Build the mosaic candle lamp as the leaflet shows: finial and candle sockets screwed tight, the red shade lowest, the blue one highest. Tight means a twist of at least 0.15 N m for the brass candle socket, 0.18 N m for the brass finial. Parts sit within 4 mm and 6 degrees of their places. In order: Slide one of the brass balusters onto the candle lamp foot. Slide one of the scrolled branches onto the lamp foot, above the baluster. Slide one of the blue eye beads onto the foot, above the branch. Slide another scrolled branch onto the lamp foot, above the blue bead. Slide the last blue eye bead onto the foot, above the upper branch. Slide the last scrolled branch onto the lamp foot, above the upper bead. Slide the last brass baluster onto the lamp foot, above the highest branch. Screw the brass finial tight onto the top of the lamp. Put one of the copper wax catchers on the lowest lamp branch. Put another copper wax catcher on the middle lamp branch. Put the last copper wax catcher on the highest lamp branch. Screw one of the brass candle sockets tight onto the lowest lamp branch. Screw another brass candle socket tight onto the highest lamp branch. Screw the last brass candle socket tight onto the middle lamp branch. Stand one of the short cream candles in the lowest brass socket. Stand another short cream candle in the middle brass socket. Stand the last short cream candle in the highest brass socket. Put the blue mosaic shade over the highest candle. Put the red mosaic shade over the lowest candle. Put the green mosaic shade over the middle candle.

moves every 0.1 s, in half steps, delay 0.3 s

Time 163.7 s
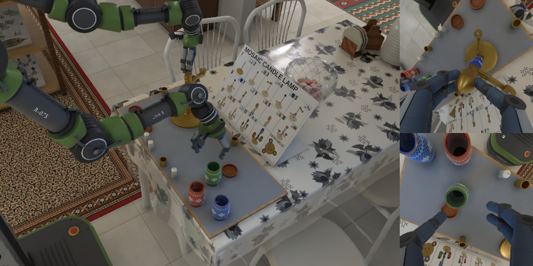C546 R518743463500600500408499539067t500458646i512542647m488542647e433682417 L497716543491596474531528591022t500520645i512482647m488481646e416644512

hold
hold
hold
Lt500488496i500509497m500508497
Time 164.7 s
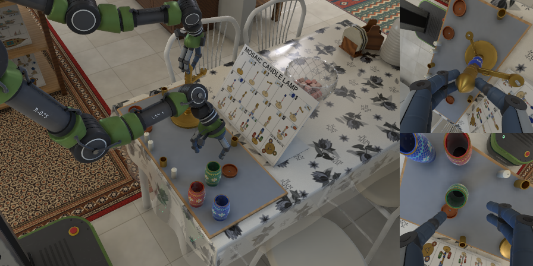C546 R518743463500600500408499539067t500458646i512542647m488542647e433682417 L498716543484596477555527579025t500522645i512480647m488480647e415645512

L486460514t500518500i500481499m500482500
L462492511502502498500t500513500i500486499
L441528506504502497500
L419564502507502495500i500497500
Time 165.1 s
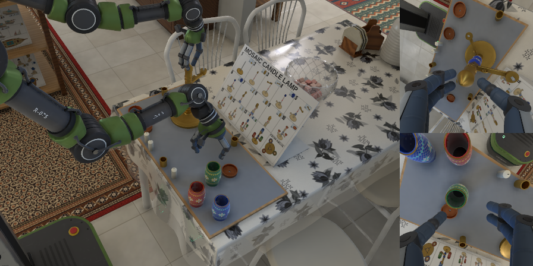C546 R518743463499600500408499539067t500458646i512542647m488542647e433682417 L498711544484596477555527579040t500530645i512472647m488472647e415645513

L411580501509500495500
L407590498511500493500
L407590498511502493500
L407592498511502491500
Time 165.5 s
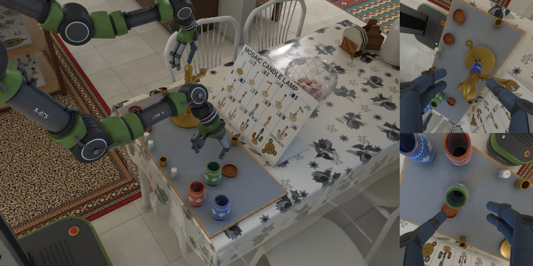C546 R518743463499600500408499539067t500458646i512542647m488542647e433682417 L490713546486597480557524579066t500542645i512459646m488459647e406657511

L407592498511502491500
L407592498511502491500
L407592498511502491500
L407590500511502491500
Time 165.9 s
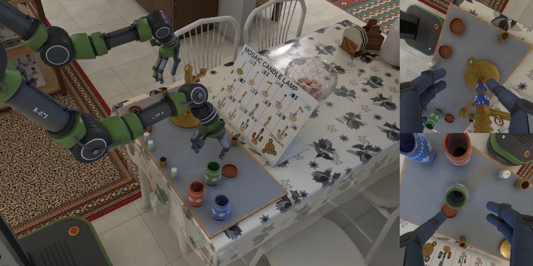C546 R518743463499600500408499539067t500458646i512542647m488542647e433682417 L474729546490599487558517580067t500542645i512458647m488459647e389674505

L409590498511502493500
L413586499509500493500
L422578498509500495500
L436562498507500495500
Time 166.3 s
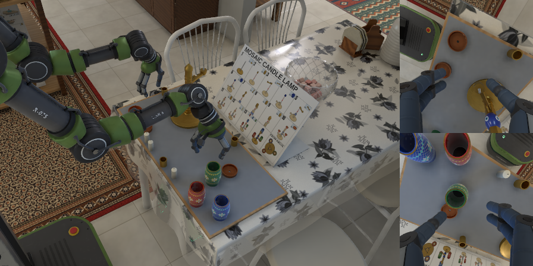C546 R518743463500600500408499539067t500458646i512542647m488542647e433682417 L458746546496600493559508580067t500542645i512458647m488459647e371685499

L454546498
L472526500
hold
hold
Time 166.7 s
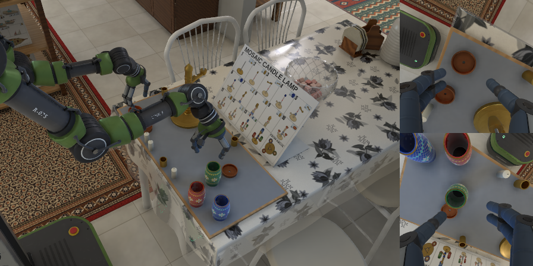C546 R518743463500600500408499539067t500458646i512542647m488542647e433681417 L444760546499600499560502580067t500542645i512458647m488459647e358689494

hold
hold
hold
L500498498
